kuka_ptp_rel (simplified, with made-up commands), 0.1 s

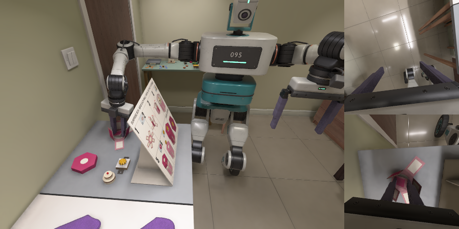R joints 103 78 -114 99 -97 82 24, 412 -497 18, 0 -15 -99, 3 99 -15, 35. L joints 108 46 -93 107 105 -96 61, 426 199 171, 0 0 -100, 0 -100 0, 128. Torso joints 199. Base. Camera 943 -115 512, -82 -19 -55, -22 98 -1

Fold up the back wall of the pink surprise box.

R: PTP_REL {A1 -0.45, A2 0.36, A3 0.48, A4 -2.07, A5 3.12, A6 -0.72, A7 -2.55}
R: GRIP(40.5)
L: PTP_REL {A1 -0.03, A2 0.07, A3 -0.01, A4 0.01, A5 -0.02, A6 0.03, A7 -0.05}
